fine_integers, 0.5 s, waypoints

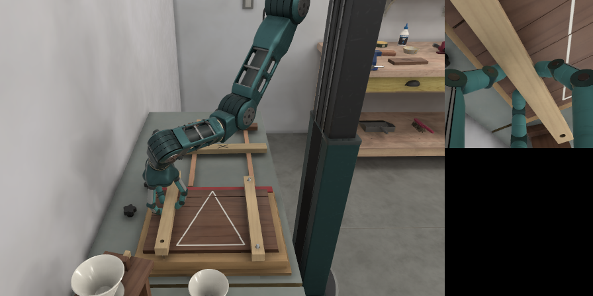R 440 286 100, -4 0 -100, -49 87 2, 37, tips 0 -25 150, 26 15 152, -22 12 151. Base. Camera 293 1033 739, -2 -86 -52, -100 3 -1
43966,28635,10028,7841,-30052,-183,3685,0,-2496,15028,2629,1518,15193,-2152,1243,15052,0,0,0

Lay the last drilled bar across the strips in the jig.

44000,28678,7829,7850,-30057,-192,2193,0,-1683,14704,731,519,14302,-750,641,14453,-17,0,-2
